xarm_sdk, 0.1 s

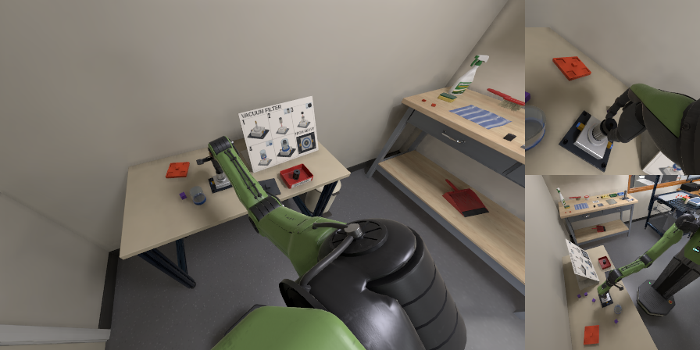R 688 -242 951, 0 0 -100, 97 -22 0, 8, tips 6 30 125, 23 61 126, 6 44 70, -10 41 62. Head -38 48. Camera 112 -49 1544, 53 -41 -74, -62 -79 0
arm.set_servo_cartesian([688.0, -242.5, 950.5, 179.9, 0.0, 77.1])
arm.set_gripper_position(67)
arm.move_thumb(6.2, 30.2, 125.3)
arm.move_index(23.4, 61.4, 126.0)
arm.move_middle(6.2, 44.1, 70.2)
arm.move_ring(-10.0, 41.1, 61.6)
head.move(-38.0, 48.0)

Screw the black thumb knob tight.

arm.set_servo_cartesian([687.5, -242.4, 950.7, 180.0, 0.1, 77.0])
arm.set_gripper_position(0)
arm.move_thumb(17.7, 41.7, 121.8)
arm.move_index(17.8, 51.0, 122.1)
arm.move_middle(6.2, 44.1, 69.8)
arm.move_ring(-10.0, 41.1, 61.3)
head.move(-37.9, 48.0)
